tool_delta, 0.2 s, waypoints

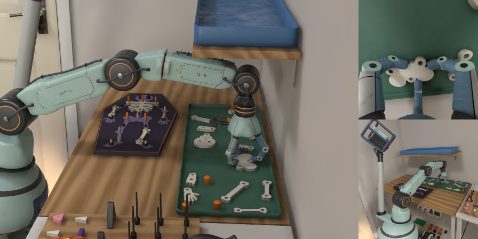R 192 742 1469, 0 100 0, 68 0 73, 43, tips 0 -31 133, 25 14 132, -26 15 132. Base. Camera 745, 0 38 92, 100 -1 0

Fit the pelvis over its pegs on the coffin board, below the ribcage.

R517499484500500500497t500500501i498499501m502499500 B500500500
